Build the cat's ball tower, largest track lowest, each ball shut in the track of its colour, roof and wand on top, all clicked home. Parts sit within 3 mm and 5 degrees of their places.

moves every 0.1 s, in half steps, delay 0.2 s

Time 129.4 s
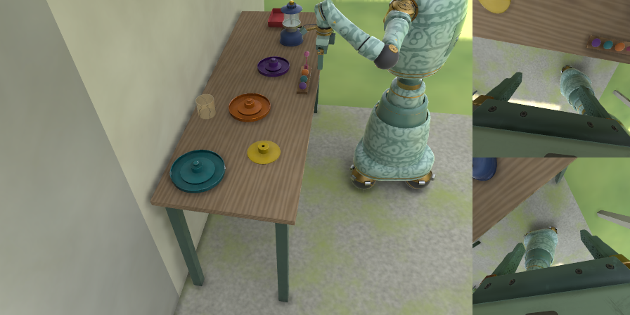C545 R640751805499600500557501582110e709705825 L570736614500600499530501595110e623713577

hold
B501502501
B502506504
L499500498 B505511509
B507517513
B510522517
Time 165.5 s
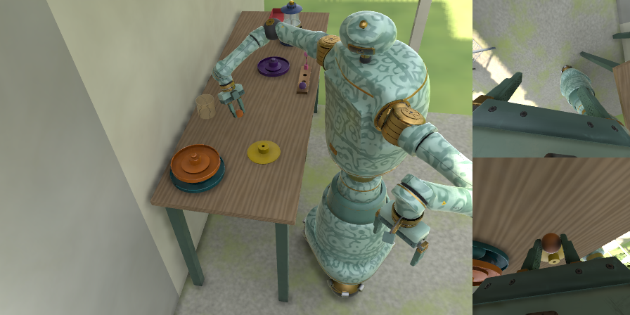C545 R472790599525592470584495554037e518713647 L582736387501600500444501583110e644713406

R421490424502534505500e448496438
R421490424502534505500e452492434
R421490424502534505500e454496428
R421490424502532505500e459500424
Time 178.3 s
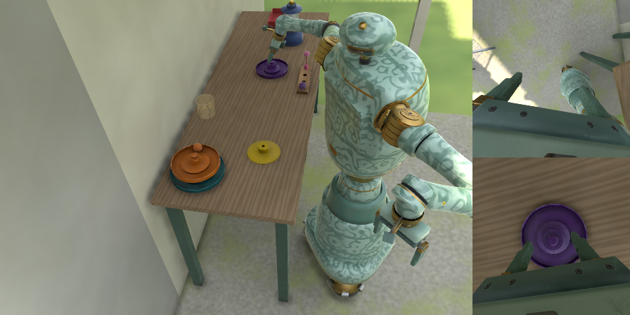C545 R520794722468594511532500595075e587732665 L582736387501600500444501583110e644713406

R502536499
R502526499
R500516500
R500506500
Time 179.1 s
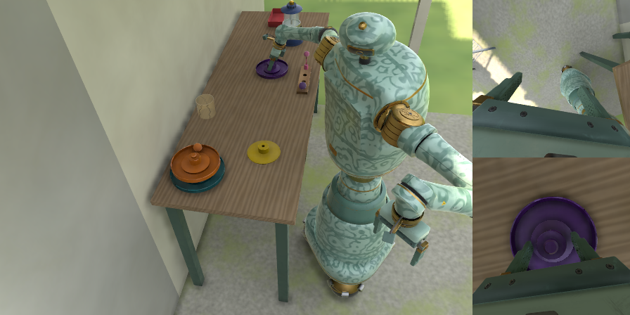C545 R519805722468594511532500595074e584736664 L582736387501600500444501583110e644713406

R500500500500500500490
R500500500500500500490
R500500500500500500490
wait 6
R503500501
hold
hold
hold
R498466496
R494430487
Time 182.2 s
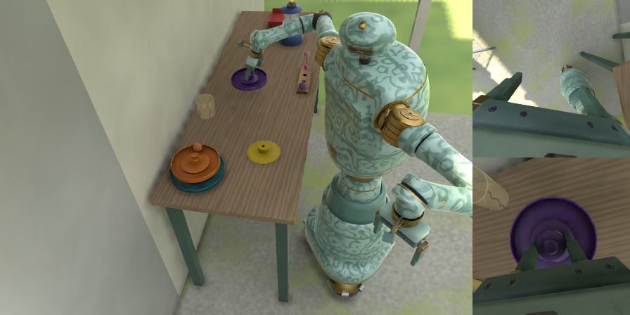C545 R485778658468594512533500595051e571717669 L582736387501600500444501583110e644713406

R449492407
R450494409
R452494408
R451492406
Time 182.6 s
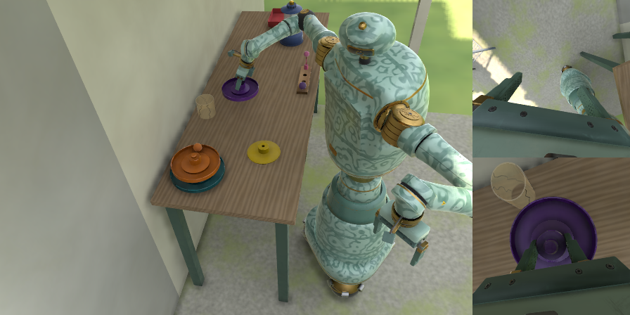C545 R474777638468594512532500595051e551714666 L582736387501600500444501583110e644713406

R449492407
R449494407
R451492406e411482444
R452492408e416480437
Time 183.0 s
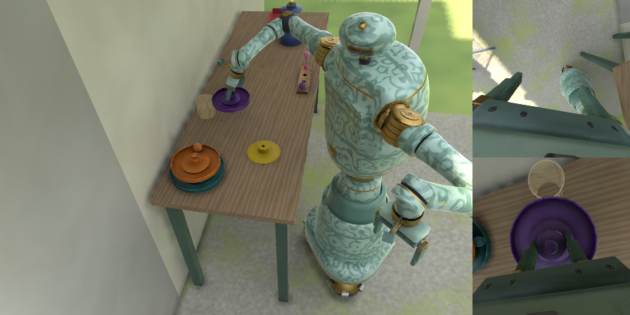C545 R463776617468594511532500595051e531711657 L582736387501600500444501583110e644713406

R450492409
R452494408
R452492408
R449492407
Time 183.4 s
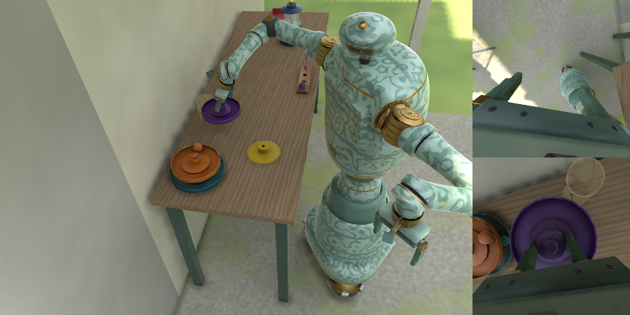C545 R452775596468594511533500595051e513707642 L582736387501600500444501583110e644713406

R449492407
R450492409501500502500
R452492408
R452492408499500503500
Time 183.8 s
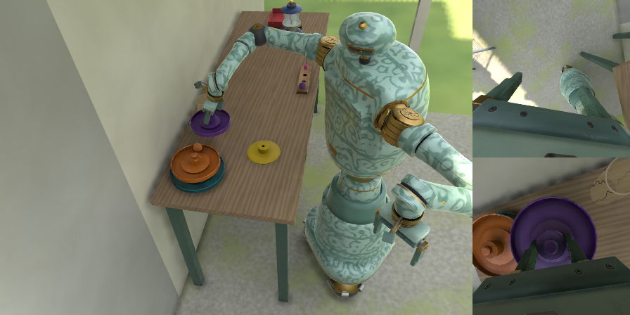C545 R441773575468594511533499595051e501707622 L582736387501600500444501583110e644713406

R450494409
R448492409
R454492418
R461492430
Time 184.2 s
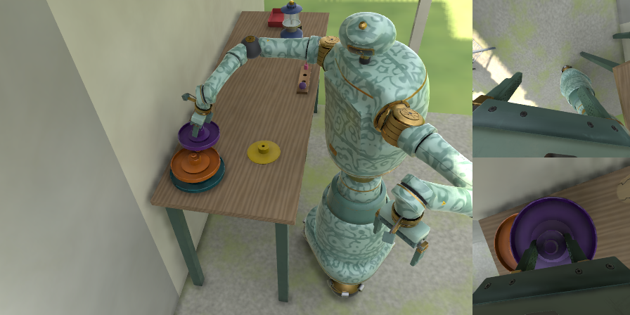C545 R430772555468594511533500594051e494709598 L582736387501600500444501583110e644713406

R477496460
hold
hold
R500498504
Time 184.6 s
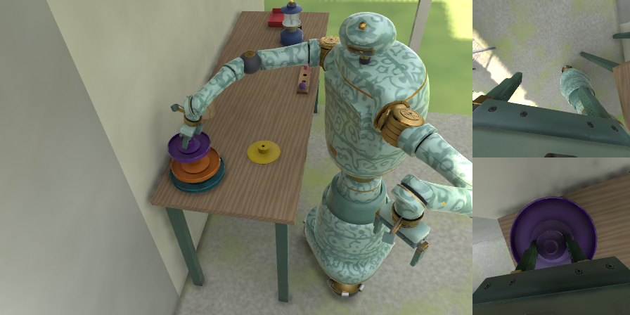C545 R423772542468594511533500594051e494711584 L582736387501600500444501583110e644713406

R502498499
R510504489
R518510481e499498494
R519514478e500498491
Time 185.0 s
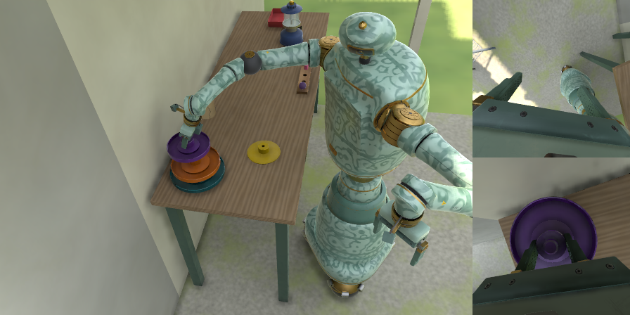C545 R423772542468594511533500594051e494711584 L582736387501600500444501583110e644713406

R516514482
R509516491
R504518498
R500520500
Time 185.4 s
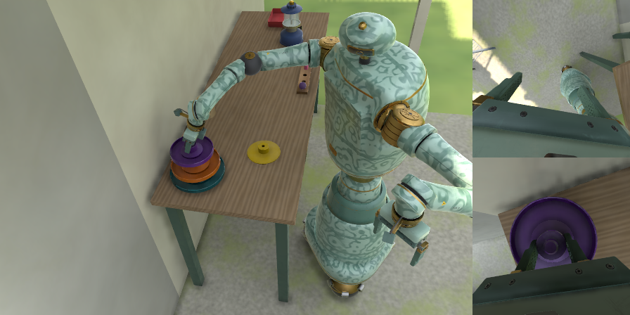C545 R427775538468594511533500595051e494712583 L582736387501600500444501583110e644713406

R500520500
R501514502
R501512502
hold
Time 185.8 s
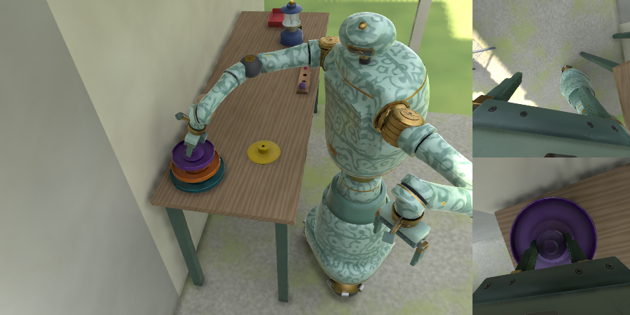C545 R427780538468594511533500594051e494714582 L582736387501600500444501583110e644713406

hold
hold
R500510500
R500516500
R500522500
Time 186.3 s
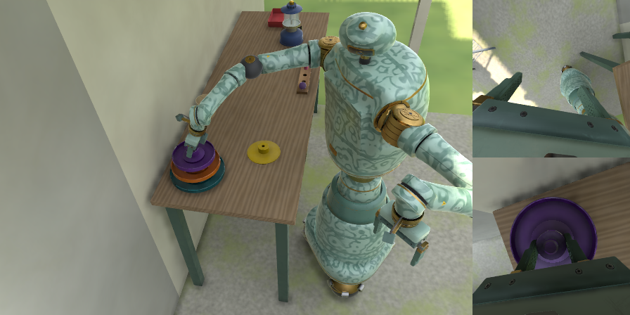C545 R427780538468594511533500595051e494715582 L582736387501600500444501583110e644713406

R500528500
hold
hold
R500516500500500500500
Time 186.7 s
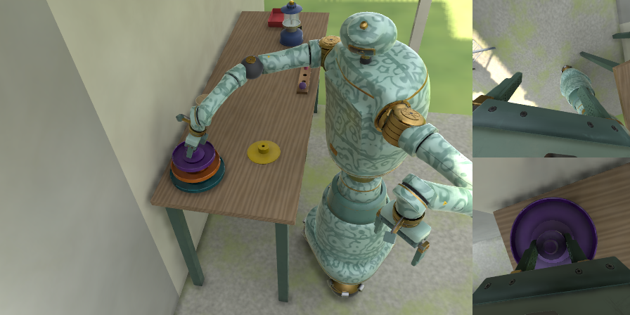C545 R427781538467594511532500595051e494715582 L583736387501600500444501583110e644713406

R499504503
R498498501
R498494501
R498492501
hold
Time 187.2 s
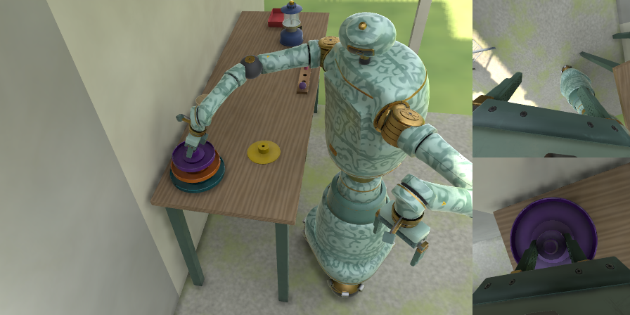C545 R427781538467594511532500595051e494715583 L582736387501600500444501583110e644713406

hold
hold
hold
R503494501501500502524
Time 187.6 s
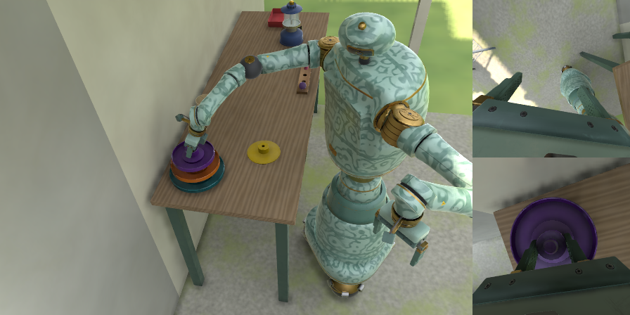C545 R427780538467594511532500595051e494715582 L582736387501600500444501583110e644713406

hold
R503498501
hold
hold
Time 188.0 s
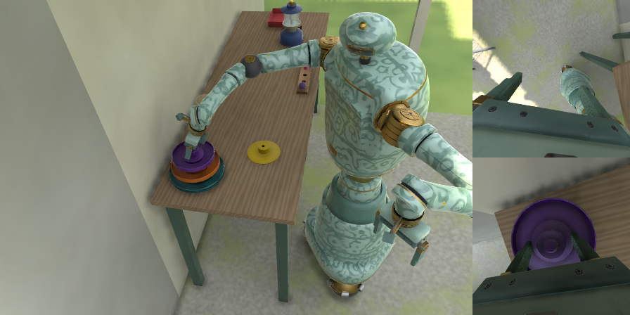C545 R427779538466593511532500595075e494714583 L582736387501600500444501583110e644713406

hold
hold
R503464503498500496500
R510430507499498492500
R530426528498496486500
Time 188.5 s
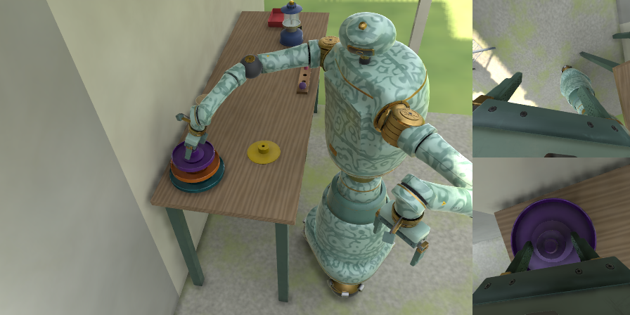C545 R427779538467594512532500595075e494713583 L582736387501600500444501583110e644713406

R554444552496496482500e501452581
R569472570496496482500
R576498575497496484480
R579512576497498484500
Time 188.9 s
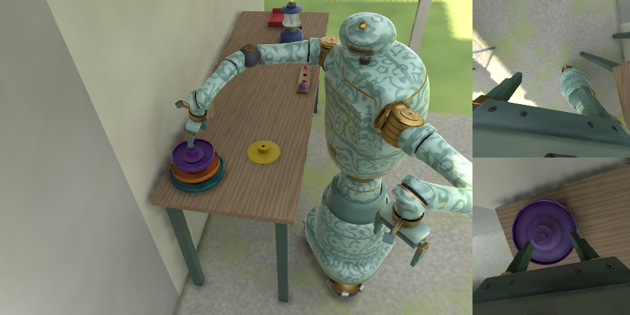C545 R435765545476597508529499596075e495704599 L582736387501600500444501583110e644713406

R579518576497498484500
R579520578497496484500
R579522578497496484500
R579522578499498483500
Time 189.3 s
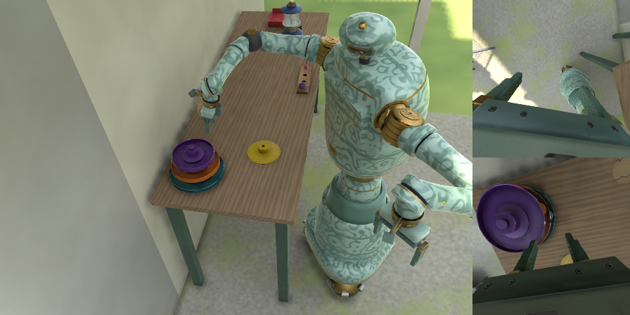C545 R452768562486599505526498596055e500704621 L582736387501600500444501583110e644713406

R579522578500498485500
R579520578498496486500
R580520575497496484500
R581522577497496484500
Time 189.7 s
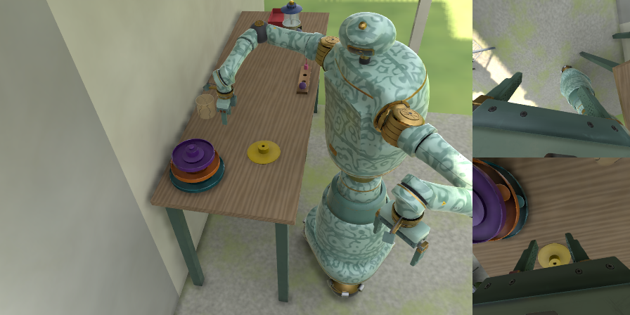C545 R468772578496600504524497597055e511706639 L582736387501600500444501583110e644713406

R579520576497496484500
R579520578499498483500
R579520578500498485500
R579520576498496486500
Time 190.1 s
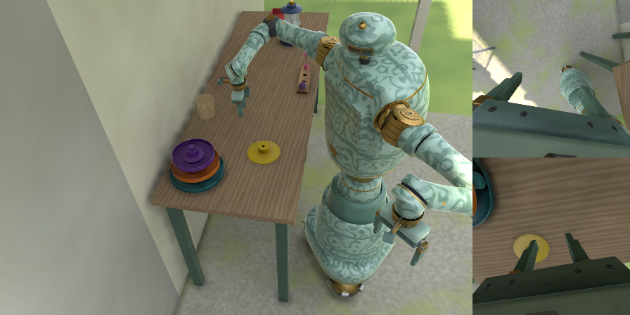C545 R485776595506600501520498598055e526710653 L582736387501600500444501583110e644713406

R579520576497496484500
R579520578497496484500
R581520577498496486500
R581520577498496486500e593512526
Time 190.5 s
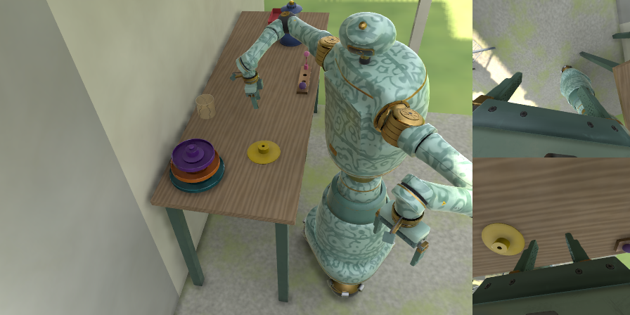C545 R502781612517599500517497599055e544713664 L582736387501600500444501583110e644713406

R579520576499496483500e590514519
R577518577498498486500
R579518578498496486500
R579518576500496485500e580502501
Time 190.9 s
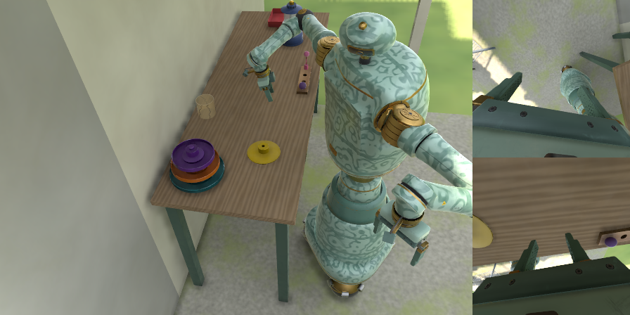C545 R519785628527596498514498599055e565715668 L582736387501600500444501583110e644713406

R577518577500496485500e575504497
R577518577498496486500e572502494
R579518576498496486500e564500491
R579518576498496486500e559502489
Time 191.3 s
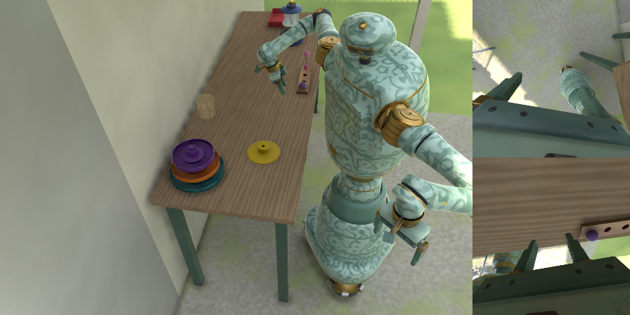C545 R535789645537593497511499599055e583716668 L582736387501600500444501583110e644713406

R576518575500496485500e550502488
R569516570499496487500e541502488
R560512559500498489500e531504490
R535506534501498493500e517504494
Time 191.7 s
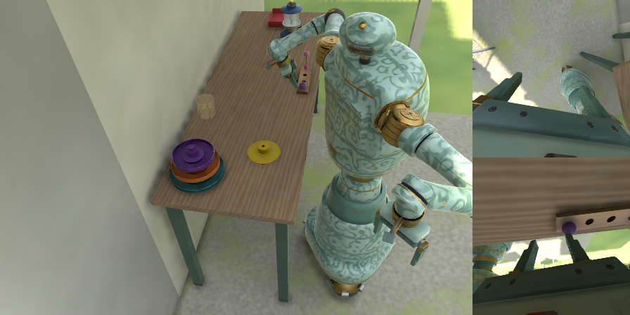C545 R552793661546589497508500600055e594716665 L582736387501600500444501583110e644713406

hold
R501500502
hold
R500502500
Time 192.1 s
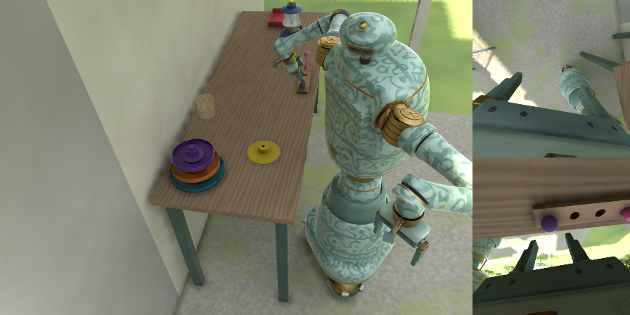C545 R558794668550587497507500600055e597717665 L582736387501600500444501583110e644713406

R498514501
R497528503
R497536503
R496536502e489524500
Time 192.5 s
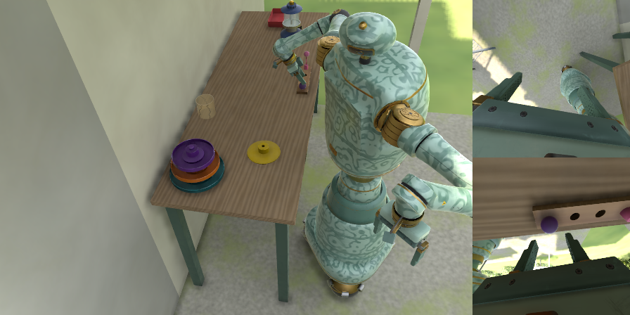C545 R558797668550587497507499600055e595718665 L582736387501600500444501583110e644713406

R498530501e493522499
R500522500e497516499
R500512500500500500500
hold
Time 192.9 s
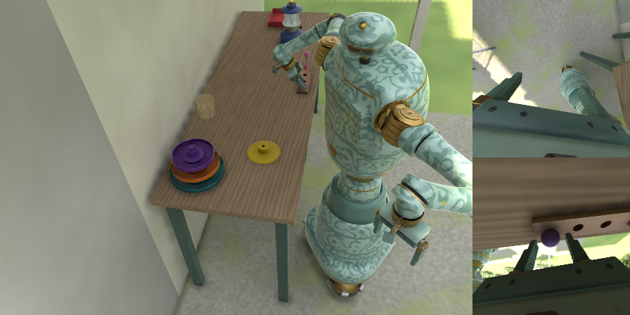C545 R557804668550587497507500600055e594723665 L582736387501600500444501583110e644713406

R500502500
R500500500500500500480
R500500500
hold
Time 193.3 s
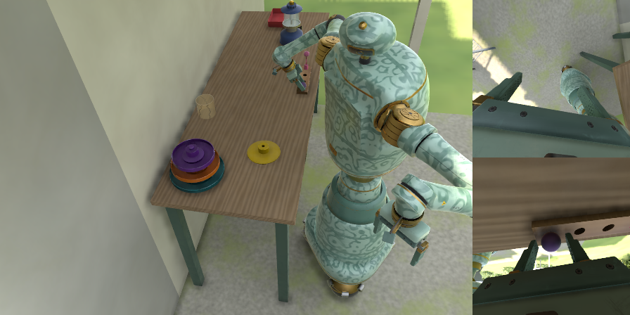C545 R558805668550586497507500600054e593723665 L582736387501600500444501583110e644713406

hold
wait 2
R495482494498490501500
R486466484496480502500
R467468462495472502500e481488506
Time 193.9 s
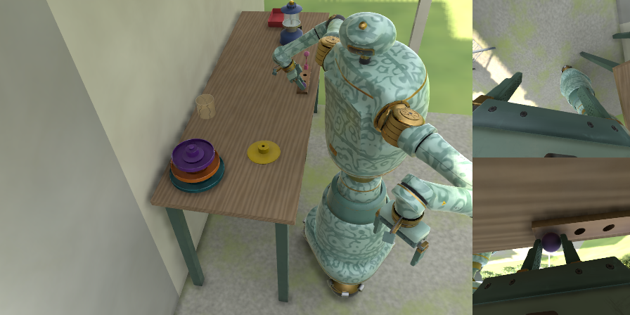C545 R557805668550586497506500600037e593722665 L582736387501600500444501583110e644713406

R449476440494468501500e457494511
R441480432494466501500e440494514
R441484432492464501500e432494511
R443486432492464501500e427496509
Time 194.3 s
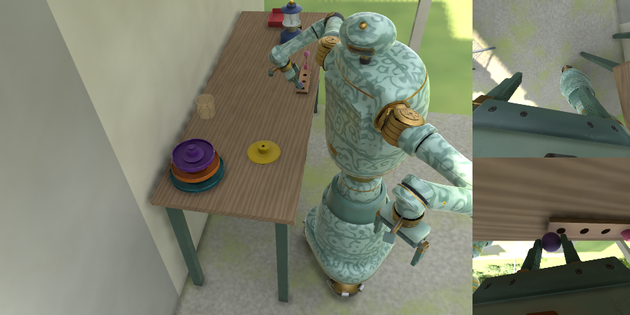C545 R549798658549587505484503599037e585720667 L582736387501600500444501583110e644713406

R443486433493464503500e419492506
R442486434493464503500e410482501
R443486432492464501500e405480495
R443486432492464501500e402484487
